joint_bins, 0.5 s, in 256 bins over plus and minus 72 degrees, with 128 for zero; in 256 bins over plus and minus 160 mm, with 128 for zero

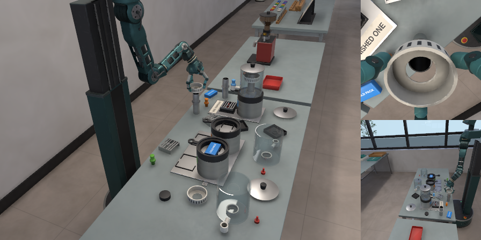R joints -72 7 105 -33 -88 -129, 253 329 184, 0 -1 -100, -97 -25 0, 79, tips 0 -49 152, 42 24 152, -40 23 152. Torso joints 811. Base. Camera 880 -1210 1008, -37 76 -54, 91 40 -5

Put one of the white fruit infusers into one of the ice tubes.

128 128 124 128 131 130 112 128 128 128 128 128 128 128 128 128 128 128 128 128
